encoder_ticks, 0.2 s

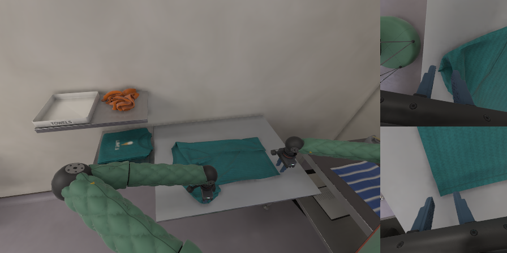R joints 87 60 -104 121 -100 77 -30, 639 -280 75, 0 0 -100, 100 4 0, 35. L joints 98 55 -121 137 75 -71 -7, 502 209 74, -1 0 -100, 100 0 -1, 30. Torso joints 701. Base. Camera 83 344 966, 73 -9 -67, -11 -99 2
3041,2728,867,3423,910,2923,1708,35,3167,2679,677,3611,2904,1244,1972,30,701,0,0,2048

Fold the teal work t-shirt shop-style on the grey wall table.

3034,2730,864,3420,903,2916,1705,35,3156,2667,677,3606,2895,1248,1983,26,701,0,0,2048
